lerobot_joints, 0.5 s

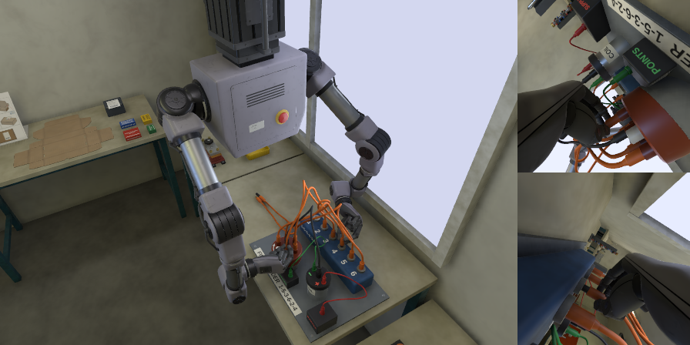R joints -52 21 73 -134 105 -81, -254 -205 944, -42 89 -15, -90 -43 -1, 9, tips 15 32 124, 21 58 126, 5 55 125, -12 43 55, -28 40 51. L joints -56 2 59 -99 92 -87, -187 7 963, 44 -90 1, 90 44 -1, 3, tips 10 -37 123, 21 -57 125, 5 -54 126, -12 -43 56, -28 -40 51. Torso joints 758. Base. Camera -843 453 1983, 68 -37 -64, -52 -85 -6
{"right_j1.pos": -51.8, "right_j2.pos": 20.8, "right_j3.pos": 72.7, "right_j4.pos": -133.5, "right_j5.pos": 105.2, "right_j6.pos": -80.6, "right_grip.pos": 10, "right_thumb_x.pos": 15.3, "right_thumb_y.pos": 32.1, "right_thumb_z.pos": 124.3, "right_index_x.pos": 21.4, "right_index_y.pos": 58.0, "right_index_z.pos": 126.0, "right_middle_x.pos": 5.0, "right_middle_y.pos": 54.6, "right_middle_z.pos": 125.4, "right_ring_x.pos": -11.8, "right_ring_y.pos": 42.9, "right_ring_z.pos": 55.5, "right_little_x.pos": -27.7, "right_little_y.pos": 39.9, "right_little_z.pos": 50.8, "left_j1.pos": -55.7, "left_j2.pos": 1.9, "left_j3.pos": 59.0, "left_j4.pos": -99.1, "left_j5.pos": 92.4, "left_j6.pos": -86.6, "left_grip.pos": 4, "left_thumb_x.pos": 10.4, "left_thumb_y.pos": -37.3, "left_thumb_z.pos": 123.3, "left_index_x.pos": 21.3, "left_index_y.pos": -57.1, "left_index_z.pos": 125.1, "left_middle_x.pos": 5.0, "left_middle_y.pos": -54.2, "left_middle_z.pos": 125.5, "left_ring_x.pos": -11.8, "left_ring_y.pos": -42.9, "left_ring_z.pos": 55.6, "left_little_x.pos": -27.7, "left_little_y.pos": -40.2, "left_little_z.pos": 51.0, "t1.pos": 758.3, "forward.pos": 0.0, "left.pos": 0.0, "turn_left.pos": 0.0}

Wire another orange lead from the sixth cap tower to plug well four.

{"right_j1.pos": -49.9, "right_j2.pos": 20.1, "right_j3.pos": 69.9, "right_j4.pos": -134.6, "right_j5.pos": 104.9, "right_j6.pos": -81.7, "right_grip.pos": 0, "right_thumb_x.pos": 22.2, "right_thumb_y.pos": 79.3, "right_thumb_z.pos": 96.3, "right_index_x.pos": 19.4, "right_index_y.pos": 29.8, "right_index_z.pos": 111.9, "right_middle_x.pos": 5.0, "right_middle_y.pos": 30.5, "right_middle_z.pos": 110.4, "right_ring_x.pos": -11.6, "right_ring_y.pos": 42.1, "right_ring_z.pos": 56.1, "right_little_x.pos": -27.5, "right_little_y.pos": 40.0, "right_little_z.pos": 50.7, "left_j1.pos": -55.6, "left_j2.pos": 1.9, "left_j3.pos": 59.0, "left_j4.pos": -99.0, "left_j5.pos": 92.2, "left_j6.pos": -86.5, "left_grip.pos": 0, "left_thumb_x.pos": 21.7, "left_thumb_y.pos": -81.6, "left_thumb_z.pos": 95.6, "left_index_x.pos": 19.4, "left_index_y.pos": -32.6, "left_index_z.pos": 113.0, "left_middle_x.pos": 5.0, "left_middle_y.pos": -30.0, "left_middle_z.pos": 110.3, "left_ring_x.pos": -11.6, "left_ring_y.pos": -43.5, "left_ring_z.pos": 55.6, "left_little_x.pos": -27.5, "left_little_y.pos": -40.3, "left_little_z.pos": 50.9, "t1.pos": 758.2, "forward.pos": 0.0, "left.pos": 0.0, "turn_left.pos": 0.0}
